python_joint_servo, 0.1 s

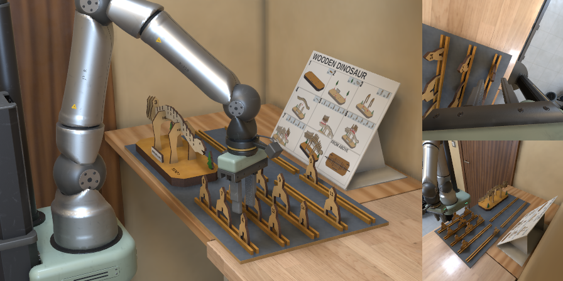R joints -8 7 -49 125 7 51 21, 330 -230 107, 0 0 -100, -91 -41 0, 34. Torso joints 514. Base. Camera -283 -1441 750, 38 86 -34, 91 -42 -3
arm.servo_j([-0.140, 0.118, -0.859, 2.180, 0.121, 0.887, 0.361])
arm.gripper.move(0.034)
torso.move(0.514)
base.move(0.000, 0.000, 0.000)

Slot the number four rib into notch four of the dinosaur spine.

arm.servo_j([-0.136, 0.120, -0.859, 2.181, 0.119, 0.882, 0.359])
